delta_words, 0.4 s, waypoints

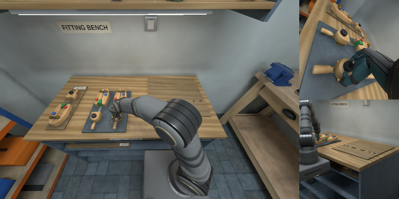R -217 573 352, 1 100 0, -79 1 62, 22, tips 14 16 91, 14 64 92, 5 36 62. Base. Head 0 49. Camera 625, 0 76 65, 100 0 0

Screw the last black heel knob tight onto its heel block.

R left 2 up 1 tipnear 1 ccw 44 tipleft 1 open 1t500500500i500500500m500500500 B500500500
